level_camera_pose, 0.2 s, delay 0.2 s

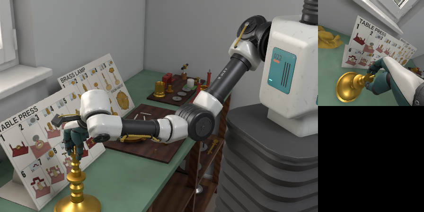R -219 622 993, 0 100 0, -60 0 80, 23, tips 14 28 124, 24 66 126, 6 66 125, -10 41 57, -22 41 52. Base. Camera 834, 2 41 91, 100 -5 0
R445656498500600500440500580023t500500500i500500500m500500500r500500500l500500500 B500500500

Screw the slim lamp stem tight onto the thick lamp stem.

R445656498500600500471500596008t502513497i498491498m500494498r500501499l500501499
